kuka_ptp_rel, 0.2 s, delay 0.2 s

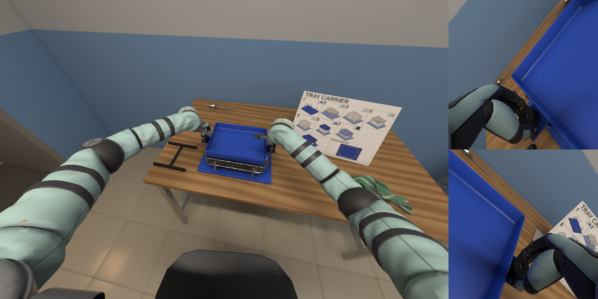R joints 50 27 -36 78 47 -99 91, 608 -182 126, -1 1 -100, 93 -37 -1, 24, tips 12 22 104, 18 59 105, 3 58 105. L joints 69 35 -65 63 70 -58 50, 651 141 129, -1 1 -100, -97 23 1, 23, tips 12 -24 104, 18 -61 105, 3 -58 105. Torso joints 300. Base. Head 4 44. Camera 111 7 648, 67 5 -75, 7 -100 0

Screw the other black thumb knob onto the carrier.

R: PTP_REL {A1 -1.38, A2 7.38, A3 -4.79, A4 6.55, A5 3.94, A6 11.98, A7 -16.17}
R: GRIP(28.5)
R: SET_thumb({thumb_x 0.1, thumb_y -3.5, thumb_z 0.5})
R: SET_index({index_x -0.7, index_y 2.6, index_z 0.3})
R: SET_middle({middle_x 0.0, middle_y 1.0, middle_z 0.2})
L: PTP_REL {A1 1.33, A2 1.60, A3 -5.52, A4 6.97, A5 -15.97, A6 -1.32, A7 33.54}
L: GRIP(27.3)
L: SET_thumb({thumb_x 0.3, thumb_y 2.6, thumb_z 0.4})
L: SET_index({index_x -0.1, index_y -2.3, index_z 0.1})
L: SET_middle({middle_x -1.0, middle_y -2.2, middle_z 0.2})
SET_base({forward 0.0, left 0.0, turn_left -0.05})
